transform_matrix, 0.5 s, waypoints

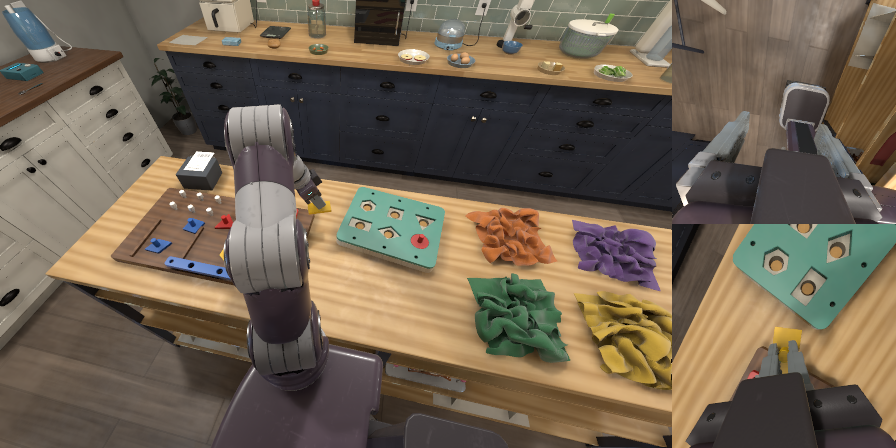R 128 -631 137, -32 -25 -91, -63 78 0, 15. L 316 231 187, 0 0 -100, 0 -100 0, 94. Base. Head -78 51. Camera -44 -76 752, 13 -61 -78, -98 -21 0
right matrix: -0.712 -0.627 -0.316 0.128 -0.573 0.779 -0.254 -0.631 0.405 0.000 -0.914 0.137; gripper: 0.015
left matrix: 1.000 0.000 -0.002 0.316 0.000 -1.000 -0.001 0.231 -0.002 0.001 -1.000 0.187; gripper: 0.094
base: 0.000 0.000 0.000
head: -1.363 0.896

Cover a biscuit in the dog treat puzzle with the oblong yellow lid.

right matrix: -0.886 -0.226 -0.404 0.019 -0.206 0.974 -0.093 -0.651 0.415 0.001 -0.910 0.115; gripper: 0.008
left matrix: 1.000 0.000 -0.002 0.316 0.000 -1.000 0.000 0.231 -0.002 0.000 -1.000 0.187
